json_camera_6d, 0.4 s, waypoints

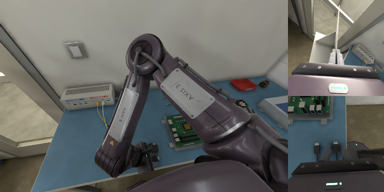R 48 299 518, 55 46 70, 27 69 -67, 33. L -676 130 176, -30 -8 95, 72 -67 18, 3. Base. Head -25 46. Camera 597, 0 -69 -72
{"right": {"position": [0.048, 0.299, 0.518], "rotation": [0.791, -0.558, -0.252, 0.273, 0.690, -0.670], "gripper": 0.033}, "left": {"position": [-0.676, 0.130, 0.176], "rotation": [-0.624, -0.738, -0.258, 0.720, -0.671, 0.177], "gripper": 0.003}, "base": [0.000, 0.000, 0.000], "head": [-0.435, 0.802]}

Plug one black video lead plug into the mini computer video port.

{"right": {"position": [0.048, 0.299, 0.517], "rotation": [0.791, -0.558, -0.252, 0.274, 0.690, -0.670], "gripper": 0.000}, "left": {"position": [-0.676, 0.130, 0.175], "rotation": [-0.625, -0.736, -0.261, 0.720, -0.672, 0.174], "gripper": 0.000}, "base": [0.000, 0.000, 0.000], "head": [-0.435, 0.802]}
